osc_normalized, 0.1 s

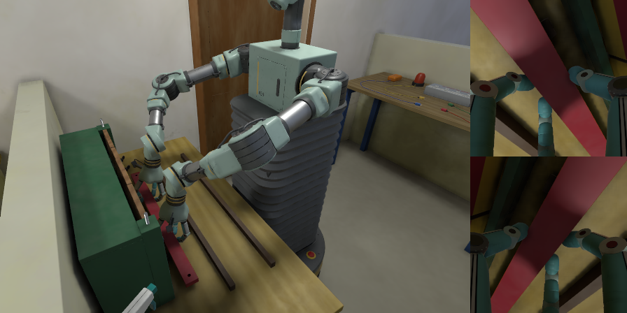R 574 -114 32, 21 0 -98, -98 1 -21, 38, tips 0 -34 146, 17 16 143, -18 16 143. L 575 117 32, 21 0 -98, 98 -1 21, 38, tips 0 34 146, 17 -16 143, -18 -16 143. Base. Camera 729 764 764, -44 -71 -55, -85 53 0

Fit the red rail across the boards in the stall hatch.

[-0.030, 0.000, 0.126, 0.000, 0.000, 0.000, 0.67, 0.000, 0.000, 0.000, 0.000, 0.000, 0.000, 0.000, 0.000, 0.000, -0.031, 0.000, 0.126, 0.000, 0.000, 0.000, 0.67, 0.000, 0.000, 0.000, 0.000, 0.000, 0.000, 0.000, 0.000, 0.000, 0.000, 0.000, 0.000]
